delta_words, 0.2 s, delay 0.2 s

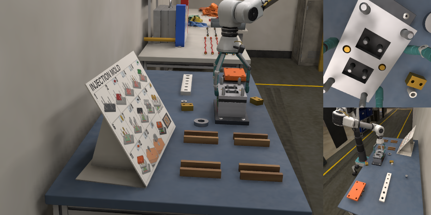R 245 436 1465, -1 100 0, -99 -1 10, 116, tips 0 -80 198, 47 32 201, -46 32 200. Base. Camera 532, 0 33 94, 100 -1 0

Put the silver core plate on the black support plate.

R right 1 open 38t500494502i523508499m476508499 B500500500
